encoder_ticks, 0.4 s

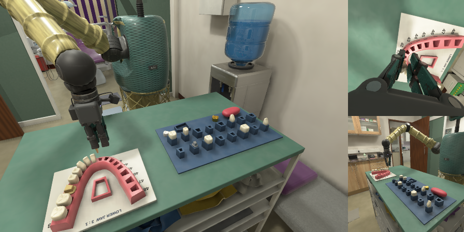R joints 140 38 22 96 -51 -62 122, 768 -388 126, 0 -1 -100, 99 -14 0, 16. Torso joints 603. Base. Camera 1250 -351 478, -76 36 -54, 44 90 -2
3644,2485,2294,3143,1464,1347,3436,16,603,0,0,2048

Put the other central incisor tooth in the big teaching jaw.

3617,2486,2289,3149,1450,1380,3449,10,603,0,0,2048
